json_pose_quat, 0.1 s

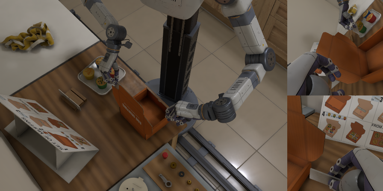R 350 -114 905, 14 40 -91, 96 -29 2, 0, tips 15 40 124, 23 53 125, 6 53 125, -10 42 57, -22 42 51. L 444 234 999, 35 -30 -89, 6 95 -30, 24, tips 15 -27 125, 24 -66 125, 6 -66 125, -10 -40 66, -22 -39 60. Base. Camera 1037 437 2164, -46 -27 -85, -50 87 0
{"right": {"position": [0.350, -0.114, 0.905], "rotation": [0.120, -0.782, -0.585, -0.179], "gripper": 0.000, "thumb": [0.015, 0.040, 0.124], "index": [0.023, 0.053, 0.125], "middle": [0.006, 0.053, 0.125], "ring": [-0.010, 0.042, 0.057], "little": [-0.022, 0.042, 0.051]}, "left": {"position": [0.444, 0.234, 0.999], "rotation": [0.180, 0.000, 0.971, -0.155], "gripper": 0.024, "thumb": [0.015, -0.027, 0.125], "index": [0.024, -0.066, 0.125], "middle": [0.006, -0.066, 0.125], "ring": [-0.010, -0.040, 0.066], "little": [-0.022, -0.039, 0.060]}, "base": [0.000, 0.000, 0.000]}

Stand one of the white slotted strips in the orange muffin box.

{"right": {"position": [0.359, -0.056, 0.904], "rotation": [0.115, -0.786, -0.579, -0.185], "thumb": [0.017, 0.052, 0.120], "index": [0.022, 0.047, 0.123], "middle": [0.005, 0.048, 0.122], "little": [-0.021, 0.041, 0.052]}, "left": {"position": [0.444, 0.235, 0.999], "thumb": [0.015, -0.028, 0.124], "index": [0.024, -0.067, 0.125], "ring": [-0.010, -0.040, 0.065], "little": [-0.021, -0.039, 0.060]}}
